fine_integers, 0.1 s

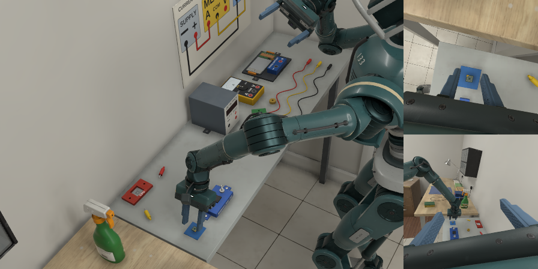R 372 44 457, 35 94 -7, 87 -29 40, 110. L 443 502 50, 2 34 -94, 100 -8 0, 40. Base. Camera -97 1224 1214, 40 -62 -67, -87 -48 -9
37216,4384,45692,-13537,-14398,-16978,11000,44286,50230,5048,-21146,-19537,-3673,4003,0,0,0

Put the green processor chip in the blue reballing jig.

37213,4382,45686,-13536,-14396,-16977,11000,44313,50136,4627,-21115,-19572,-3668,4003,0,-2,0
